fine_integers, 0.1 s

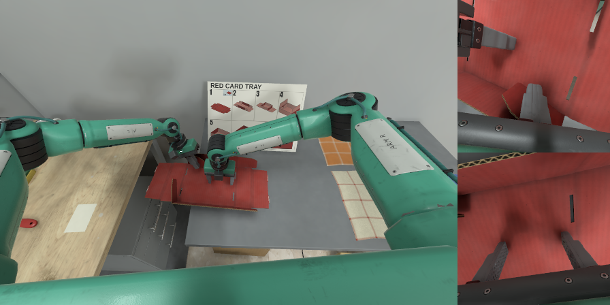R 517 -2 875, 0 0 -100, -16 -99 0, 80. L 593 99 891, -21 -40 -89, 9 90 -42, 0. Base. Head -4 50. Camera 131 -5 1527, 63 -5 -77, -8 -100 0
51724,-155,87479,-31304,2595,-24,8019,59348,9896,89065,-1922,-28801,6243,0,0,0,0,-759,8782

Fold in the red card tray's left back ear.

51619,-258,86501,-31289,2484,27,8004,59533,9678,88966,-1923,-28804,6253,4,2,-1,-1,-759,8782
